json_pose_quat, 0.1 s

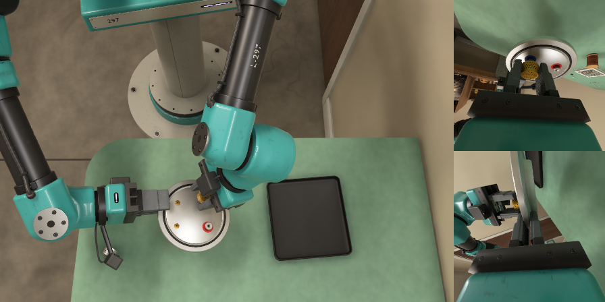R 729 -78 970, 3 96 -29, -2 -29 -96, 8. L 734 4 980, 3 -53 -85, 98 18 -7, 29. Camera 944 11 1769, -34 6 -94, 18 98 -1
{"right": {"position": [0.729, -0.078, 0.970], "rotation": [0.595, -0.804, 0.017, -0.007], "gripper": 0.008}, "left": {"position": [0.734, 0.004, 0.980], "rotation": [0.187, 0.610, 0.743, -0.201], "gripper": 0.029}}

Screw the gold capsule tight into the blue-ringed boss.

{"right": {"position": [0.730, -0.080, 0.972], "rotation": [0.599, -0.801, 0.016, -0.009], "gripper": 0.000}, "left": {"position": [0.735, 0.005, 0.979], "rotation": [0.187, 0.745, 0.609, -0.200], "gripper": 0.000}}
